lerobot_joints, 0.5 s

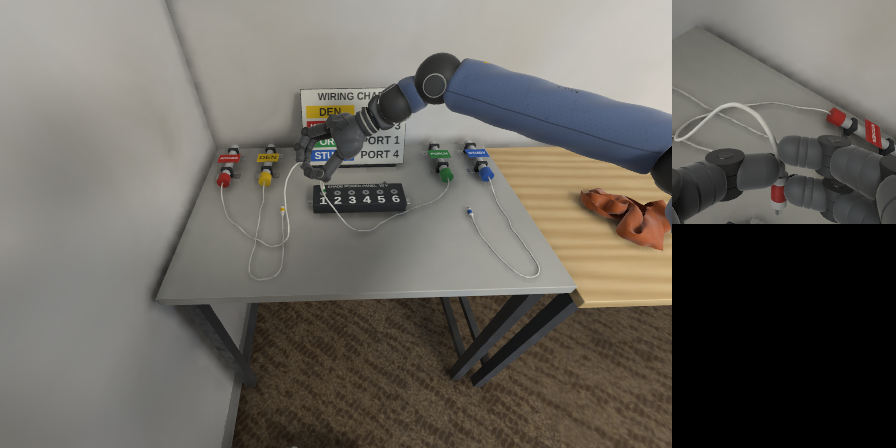R joints 83 36 -82 105 -45 17 134, 751 122 177, -4 81 -58, 87 31 37, 0, tips 0 -14 159, 15 5 160, -15 11 160. Torso joints 645. Camera 137 0 620, 68 4 -73, 6 -100 0
{"j1.pos": 82.8, "j2.pos": 36.3, "j3.pos": -81.6, "j4.pos": 105.0, "j5.pos": -44.9, "j6.pos": 16.7, "j7.pos": 134.1, "grip.pos": 0, "thumb_x.pos": 0.0, "thumb_y.pos": -14.3, "thumb_z.pos": 158.6, "index_x.pos": 15.2, "index_y.pos": 4.9, "index_z.pos": 159.7, "middle_x.pos": -15.2, "middle_y.pos": 11.2, "middle_z.pos": 160.3, "t1.pos": 644.9}

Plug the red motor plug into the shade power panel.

{"j1.pos": 65.3, "j2.pos": 49.8, "j3.pos": -73.4, "j4.pos": 108.9, "j5.pos": -24.3, "j6.pos": 15.0, "j7.pos": 146.9, "grip.pos": 0, "thumb_x.pos": 0.0, "thumb_y.pos": -9.1, "thumb_z.pos": 155.8, "index_x.pos": 15.2, "index_y.pos": 1.1, "index_z.pos": 157.3, "middle_x.pos": -15.2, "middle_y.pos": 5.5, "middle_z.pos": 157.8, "t1.pos": 644.8}
